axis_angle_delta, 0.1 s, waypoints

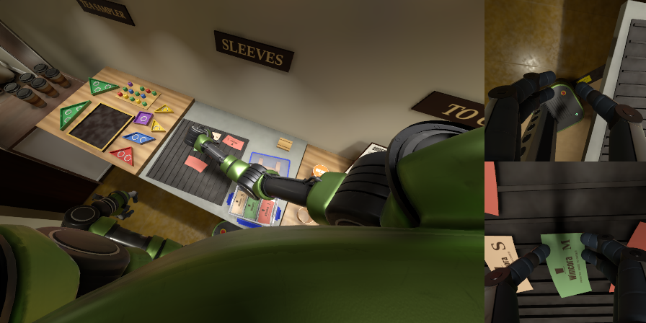R 584 64 34, -1 -1 -100, -86 51 0, 38, tips 0 -28 145, 12 27 146, -12 27 146. L 312 421 152, 11 14 -98, 82 -57 1, 25, tips 0 22 146, 12 -20 147, -12 -21 147. Base. Camera 92 -12 866, 40 -10 -91, -23 -97 0

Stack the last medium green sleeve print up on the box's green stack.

right position: -9.0 -4.3 5.3; rotation: -0.35 -0.52 0.78 19.7; gripper: 3.4; thumb: 0.0 0.2 0.0; index: 0.0 -0.1 0.0; middle: 0.0 -0.2 0.0
left position: -0.1 0.0 0.0; rotation: -0.45 -0.25 -0.86 0.6; gripper: 2.6; thumb: 0.0 0.0 0.0; index: 0.0 0.0 0.0; middle: 0.0 0.0 0.0
base: 0.0 0.0 0.0
